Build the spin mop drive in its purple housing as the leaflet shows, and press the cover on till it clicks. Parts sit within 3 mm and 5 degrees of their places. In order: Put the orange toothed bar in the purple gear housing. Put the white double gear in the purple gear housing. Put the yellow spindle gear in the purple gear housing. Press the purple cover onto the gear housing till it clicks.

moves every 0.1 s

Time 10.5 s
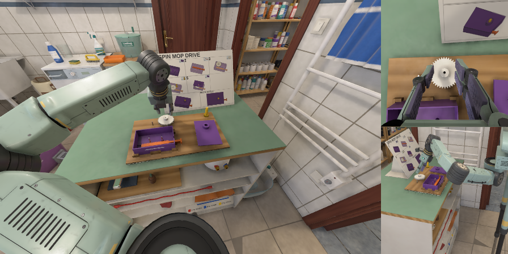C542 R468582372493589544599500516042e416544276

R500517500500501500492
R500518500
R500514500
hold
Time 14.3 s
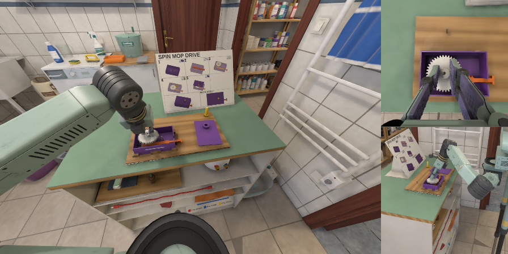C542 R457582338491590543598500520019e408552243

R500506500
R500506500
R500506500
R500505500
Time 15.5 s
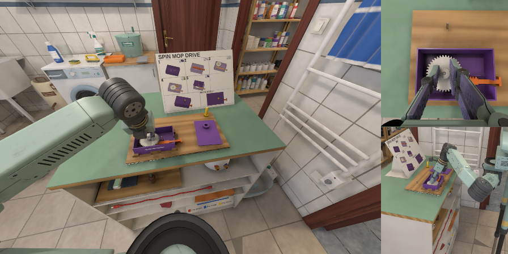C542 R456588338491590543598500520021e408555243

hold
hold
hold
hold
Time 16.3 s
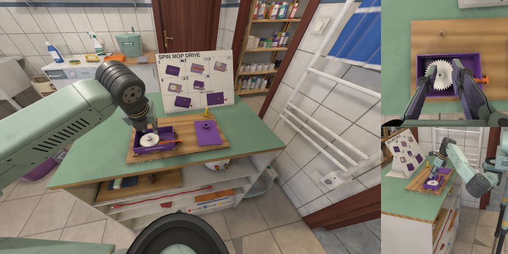C542 R460579341493590544599500515030e409551246

R538489528500509500503
R545495533500510500500
R548498534501510500500
R547499534501509500500
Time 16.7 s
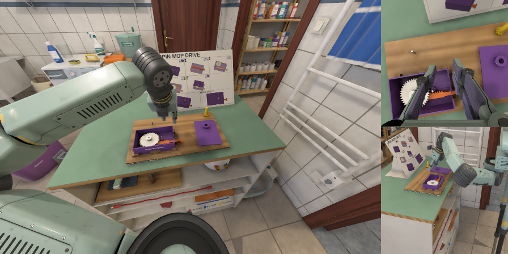C542 R478577354499590544600501501033e413544266

R547498534501510499500e519495552
R548498535501510499500e520509559
R547499535501510499500e523511556
R548500535501510500503e528504551
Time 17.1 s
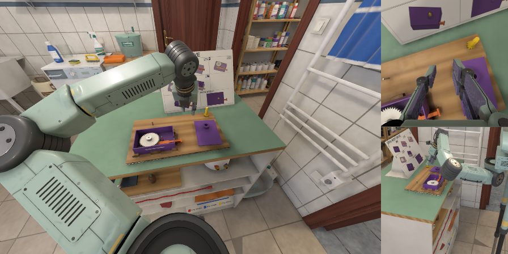C542 R498576369506590544599500487033e422544289

R548499535501509500500
R547500533501509499500
R539506528501509499500
R529511522502509500500
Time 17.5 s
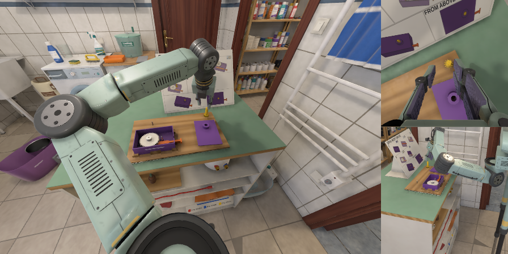C542 R516577381511590543597500474036e434543305

R515509512
R505504504501502499500
hold
hold
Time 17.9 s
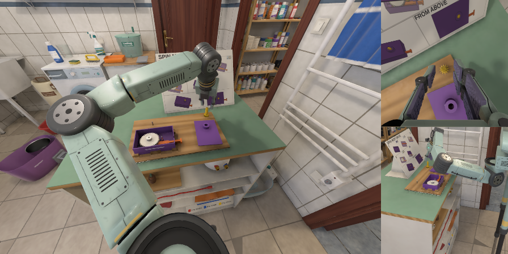C542 R518579383513589543596500471036e436545309

R500501501500493500500
R500501502500486500500e508498506
R501501502500483500500
R500502503500482500500e511500510
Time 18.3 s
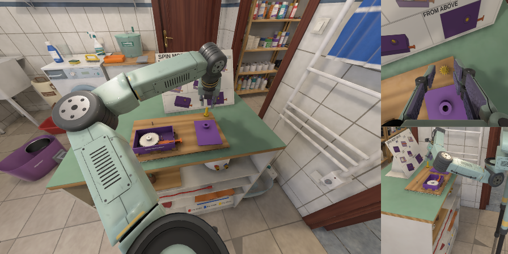C542 R518579384505589545599499489036e439544310

R500502502500481501500
R501503502500482500496
R501505502501485500500e511497507
R500510502500488500492e508507509
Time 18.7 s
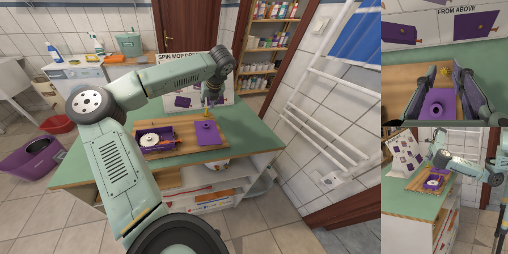C542 R519581385494589545599500513031e444542314

R501518501500493500500e503512508
R500523501
R501522500
R500517499
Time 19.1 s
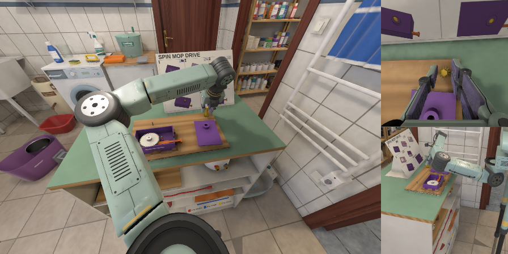C542 R519590385492589545598500517026e444547316

R500509499
hold
hold
R500500500500500500473
hold
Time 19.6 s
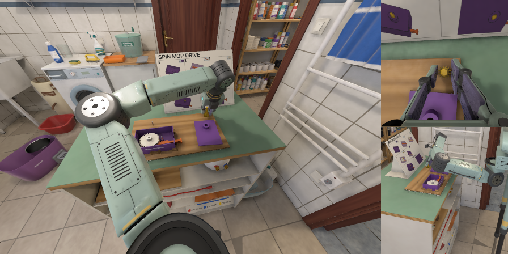C542 R519591385492589545598500517025e444548316

hold
hold
hold
hold
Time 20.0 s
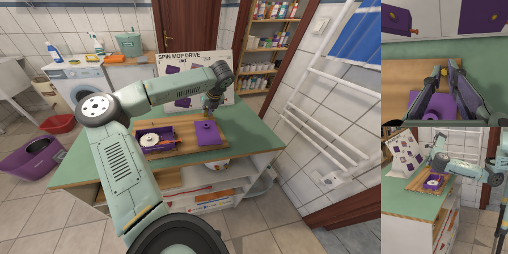C542 R519591385492589545598500517013e444548316

hold
hold
hold
hold
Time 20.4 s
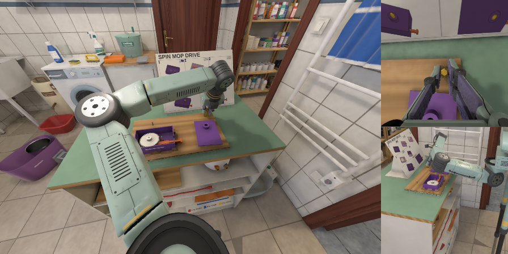C542 R519591385492589545598500517012e444548316

R499490499
R496481497
R486479487
R474483477
